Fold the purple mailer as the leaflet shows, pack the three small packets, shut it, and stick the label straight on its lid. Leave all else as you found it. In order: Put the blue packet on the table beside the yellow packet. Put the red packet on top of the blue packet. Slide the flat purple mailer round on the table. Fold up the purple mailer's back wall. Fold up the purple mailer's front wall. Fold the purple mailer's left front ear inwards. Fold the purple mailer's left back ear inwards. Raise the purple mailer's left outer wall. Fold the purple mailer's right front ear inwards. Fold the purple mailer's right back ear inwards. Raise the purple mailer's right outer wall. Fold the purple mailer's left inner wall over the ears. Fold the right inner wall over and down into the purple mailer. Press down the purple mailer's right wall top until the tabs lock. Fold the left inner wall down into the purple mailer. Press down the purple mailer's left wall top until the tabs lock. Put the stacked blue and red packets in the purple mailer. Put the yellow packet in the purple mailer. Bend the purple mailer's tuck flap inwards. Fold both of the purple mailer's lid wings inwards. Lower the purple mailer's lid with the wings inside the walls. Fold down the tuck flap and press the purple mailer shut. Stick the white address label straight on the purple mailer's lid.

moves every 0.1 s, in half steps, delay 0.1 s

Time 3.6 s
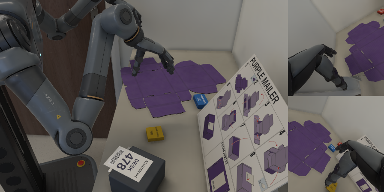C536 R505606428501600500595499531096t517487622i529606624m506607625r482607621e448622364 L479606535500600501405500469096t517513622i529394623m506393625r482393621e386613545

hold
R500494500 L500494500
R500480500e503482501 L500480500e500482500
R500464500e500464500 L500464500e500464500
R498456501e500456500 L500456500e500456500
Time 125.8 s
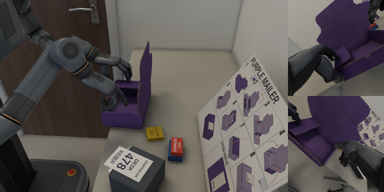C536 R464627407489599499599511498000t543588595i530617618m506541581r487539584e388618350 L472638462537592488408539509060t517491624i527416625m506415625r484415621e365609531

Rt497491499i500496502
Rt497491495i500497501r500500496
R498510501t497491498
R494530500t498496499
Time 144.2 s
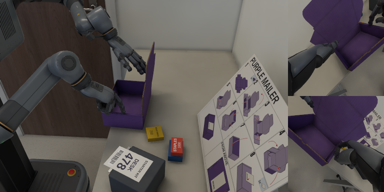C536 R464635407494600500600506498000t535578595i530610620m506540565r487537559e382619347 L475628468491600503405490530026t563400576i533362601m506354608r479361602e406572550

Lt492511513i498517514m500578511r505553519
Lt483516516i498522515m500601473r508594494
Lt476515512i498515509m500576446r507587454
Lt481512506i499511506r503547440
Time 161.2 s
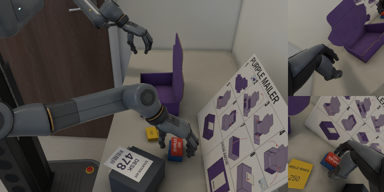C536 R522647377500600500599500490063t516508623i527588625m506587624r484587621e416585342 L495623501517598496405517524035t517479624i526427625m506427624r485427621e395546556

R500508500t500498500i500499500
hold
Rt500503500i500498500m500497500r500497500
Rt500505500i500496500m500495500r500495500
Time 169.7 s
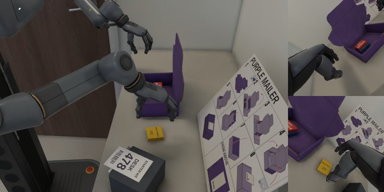C536 R506629398500600500599499513084t516496624i528597625m506597625r483597621e419574328 L495623501517598496405517524035t517479624i526427625m506427624r485427621e395546556

R499544498t500505500i500496500
R499554498t500501500i500501500m500500499r500496500
R499556498t500505501i500498500m500499500
R499554498500498500500t500501500i500498500m500499500r500499500
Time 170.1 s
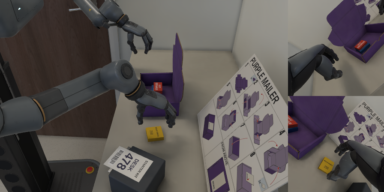C536 R506637397500600500599500513076t517501624i528593625m506593625r483593621e418577330 L495622501517598496405517524035t517479624i526427625m506427624r485427621e395546556

R499548498t500503500i500499500r500499500
R500540500t500505500i500498500m500498500
R500532500t500510500i500495500m500496500
R500518500t500498500i500499500m500499500
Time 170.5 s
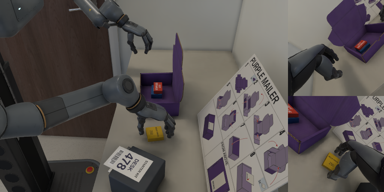C536 R506648397500600500599500514071t517504624i528592625m506592625r483592621e417580333 L495622501517598496405517524035t517479624i526427625m506427624r485427621e395546556

Rm500501500
hold
Rt500501500i500498500m500497500r500498500
Ri500496500m500495500r500496500
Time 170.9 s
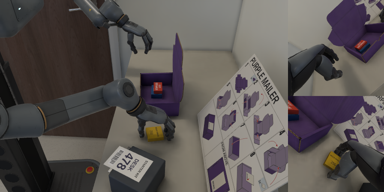C536 R506651397500600500599500514071t517503624i528591625m506591625r483592621e417580334 L495622501517598496405517524035t517479624i526427625m506427624r485427621e395546556

Rm500495500r500496500
Rt500503500i500496500m500495500r500496500
Ri500496500m500495500r500496500
Ri500496500m500495500r500496500
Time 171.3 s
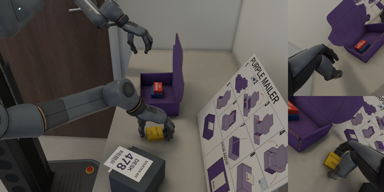C536 R506651397500600500599500514064t517506624i527587625m506586625r484587621e417580334 L495622501517598496405517524035t517479624i526427625m506427624r485427621e395546556

Rt500503500i500496500m500495500r500495500
Ri500496500m500495500r500495500
Rt500503500i500496500m500495500r500495500
Rt500503500i500495500m500495500r500495500
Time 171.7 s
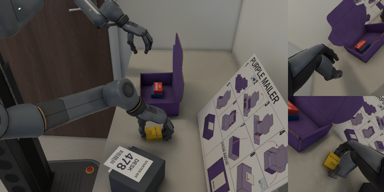C536 R506651397500600500599500514055t517509624i527582625m506580625r484582621e417580334 L495622501517598496405517524035t517479624i526427625m506427624r485427621e395546556

Rt500498500i500495500m500501500r500495500
Ri500495500m500501500r500495500
Rt500503500i500499500m500498500r500495500
Rt501510499i500499499m500496499
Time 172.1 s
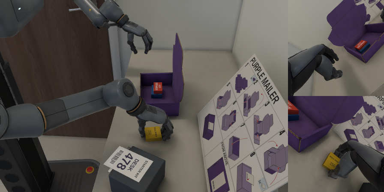C536 R506651397500600500599500514054t517507624i526577625m506579625r485576621e417580334 L495622501517598496405517524035t517479624i526427625m506427624r485427621e395546556

Rt501514499i500497499m500496499
Rt501511499
Rt500511499i499492499m500494499r500498500
hold
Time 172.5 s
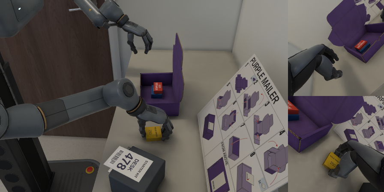C536 R506651397500600500599500514050t517511624i526578625m506578625r485572621e417580334 L495622501517598496405517524035t517479624i526427625m506427624r485427621e395546556

hold
R500460500500504500500e504488486
R501420502500506500500e507480477
R501408508500504500500e511484482
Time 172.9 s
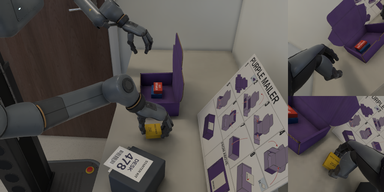C536 R506644397500600500599500512050t516511623i526577624m506577625r485571621e417579333 L495622501517598496405517524035t517479624i526427625m506427624r485427621e395546556

R501416521500504500500e518492496
R504440549498506501500e529508524
R507468576498506501500e538524550
R509488590500506500500e539530565
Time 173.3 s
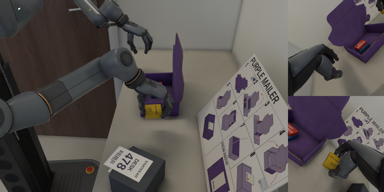C536 R507629405501600500600499508050t516511623i526577624m506577625r485571621e421578333 L495622501517598496405518525035t517479624i526427625m506427624r485427621e395546556

R508498592500506500500e539528571
R506502593500504500500e538524574
R506502591500504500500e535518577
R508502592500506500500e533514578
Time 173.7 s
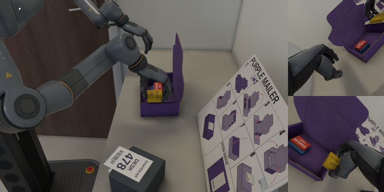C536 R509629425500600500600500504050t516511623i526577624m506577625r485571621e430584348 L495622501517598496405517524035t517479624i526427625m506427624r485427621e395546556

R508502586502506499500t502511499i500494499e531508574
R503502552
R501500516
R499500498
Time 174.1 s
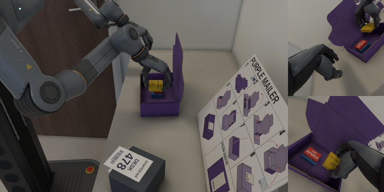C536 R510629440500600500600500501050t517510623i526577624m506576625r485571621e436586362 L495623501517598496405517524035t517479624i526427625m506427624r485427621e395546556

hold
hold
hold
R504522501
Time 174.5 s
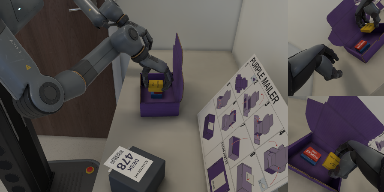C536 R510629440500600501600500501050t517510623i526577624m506576625r485571621e436586362 L495622501517598496405517525035t517479624i526427625m506427624r485427621e395546556

R508544497
R507552496
R506552498
R503550501
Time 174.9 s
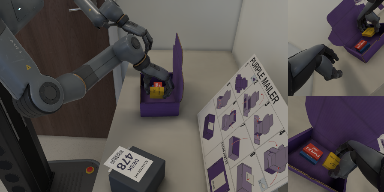C536 R511638439500600500600500501050t517510623i526577624m506576625r485571621e435587363 L495622501517598496405517525035t517479624i526427625m506427624r485427621e395546556

R500548500
R500540500
R500530500t500509500i500496500m500496499
R500516500t500503500i500499500m500499500
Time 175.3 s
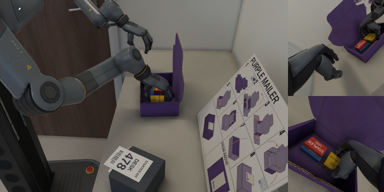C536 R512648439500600500600500501050t517510623i526577624m506576625r485571621e434587365 L495622501517598496405517524035t517479624i526427625m506427624r485427621e395546556

Rt500499500i500501500m500501500r500501500
Rt500499500i500501500m500501500r500502500
Rt500498500i500502500m500502500r500503500
R499500498t500498500i500502500m500502500r500503500
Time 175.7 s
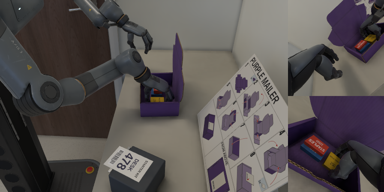C536 R512649440500600500600500501054t517508623i526579624m506578625r485572621e434588366 L495622501517598496405517524035t517479624i526427625m506427624r485427621e395546556

Rt500495500i501506500m500507500r499507500
Rt500494500i501509500m500511500r499513500
Rt500497500m500509500r499514500
Rr499510500
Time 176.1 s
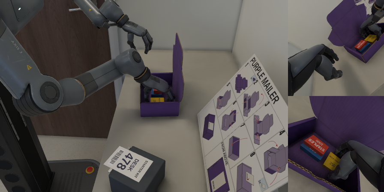C536 R512649439500600500600500501067t517503623i527586625m506587625r484582621e434588366 L495622501517598496405517524035t517479624i526427625m506427624r485427621e395546556

Ri500502500
hold
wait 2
Le493506498
Le479528488
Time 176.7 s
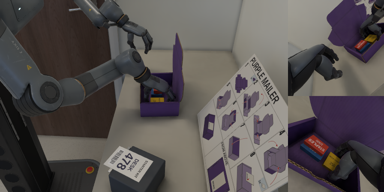C536 R512649439500600500600500501069t517503623i527589625m506589625r484589621e434588366 L495622501517598496405517524035t517479624i526427625m506427624r485427621e395546556

Le468546479
Le464552474
L500498500e464554468
Le464558462
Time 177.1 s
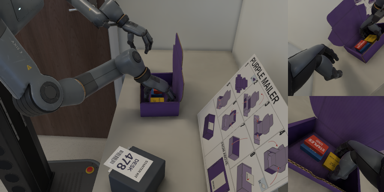C536 R512649439500600501600500501069t517503623i527589625m506589625r484589621e434588366 L495622501517598496405517525035t517479624i526427625m506427624r485427621e389554552

Le466560455
L502500499e467562448
Le469560441
Le473560433
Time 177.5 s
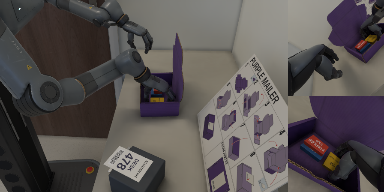C536 R512649439500600500600500501069t517503623i527589625m506589625r484589621e434588366 L495622501517599495405517525035t517479624i526427625m506427624r485427621e381567543

L500500500e475560428
Le481558420
L501498502502498499500e487554412
Le494550407
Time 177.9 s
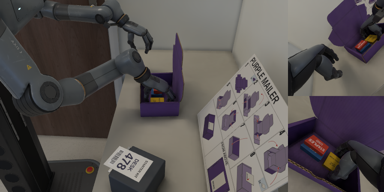C536 R512649439500600500600500501069t517503623i527589625m506589625r484589621e434588366 L495622501517598495405517525035t517479624i526427625m506427624r485427621e376580527

Le500540413
hold
hold
hold
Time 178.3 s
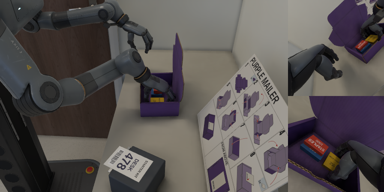C536 R512649439500600501600500501069t517503623i527589625m506589625r484589621e434588366 L495622501517598496405517524035t517479624i526427625m506427624r485427621e375588511

R496462501e507496489 L509506482500516500500t499497500i500503500m500502501r500503500e516500516
R496426501e511494482 L516510465501532502500t499495500i500505500m500504501r500505500e533496535
R497414499e510492486 L521510461503536503500m500505500
R497412499497500499500t500504500i500497500m500497500r500498500e509492490 L521510461501536504500t500497499m500501499
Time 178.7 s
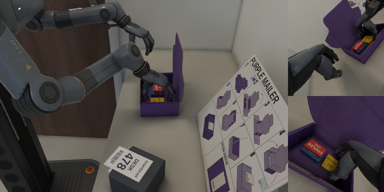C536 R511641440500600501600500501069t517503623i527589625m506589625r484589621e434587363 L497624497516599494408517536031t517477624i526430625m506429625r485430621e379588514

R501404504499496492500t500509500i499491500m500492500r501493500e513492489 L519510462501536502500t501490498i500505499m500503499
R506396504502494487500t500513500i499488500m500488500r501489500e514490487 L519508464501536502500t501498500i500501500m500501500
R508392504501492483500t500512500i499488500m500488500r501489500e517488488 L521508461501536504500t501495499i500503499m500503500
R510392503501492483500t500501500i500499500m500497500e520486491 L521510461501536504500t500505501i500498500m500500501
